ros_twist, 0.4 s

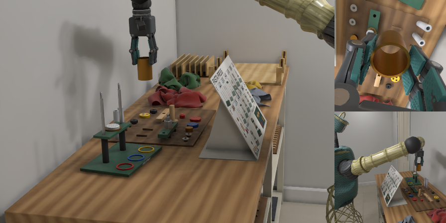R 766 -347 295, -1 0 -100, 87 -49 -1, 49. Base. Camera 1097 1525 643, -20 -94 -27, -97 22 -4

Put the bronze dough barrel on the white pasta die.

twist: {linear: {x: 0.149, y: 0.173, z: 0.080}, angular: {x: 0.01, y: 0.00, z: 0.00}}
gripper: {position: 0.039}
cmd_vel: {linear: {x: 0.000, y: 0.000}, angular: {z: 0.000}}
